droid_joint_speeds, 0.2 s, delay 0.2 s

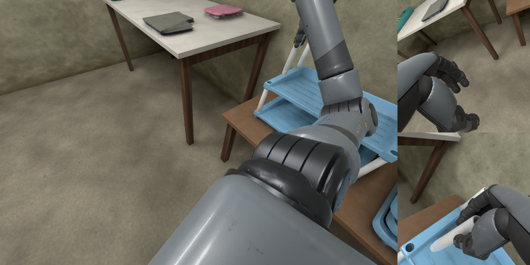R joints -27 69 67 96 40 -105 43, 224 -774 897, 0 0 -100, 13 -99 0, 12, tips 17 34 122, 25 64 124, 6 63 124, -14 43 57. L joints 61 56 -14 100 98 -99 -15, 562 181 933, 0 0 -100, -36 93 0, 47, tips 17 -15 123, 26 -78 124, 6 -79 124, -15 -78 121. Torso joints 378. Base. Head -50 50. Camera 101 -59 1129, 41 -49 -77, -77 -64 0

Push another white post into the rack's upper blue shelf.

[0.00, 0.01, -0.01, 0.00, 0.00, 0.00, 0.00, 1.00, 0.000, 0.000, 0.000, 0.000, 0.000, 0.000, 0.000, 0.000, 0.000, 0.000, 0.000, 0.000, 0.01, -0.01, -0.02, -0.03, -0.01, 0.00, -0.02, 0.51, 0.000, 0.000, 0.000, 0.000, 0.000, 0.000, 0.000, 0.000, 0.000, 0.000, 0.000, 0.000, 0.000, 0.010, 0.000, -0.01, 0.00, 0.00]
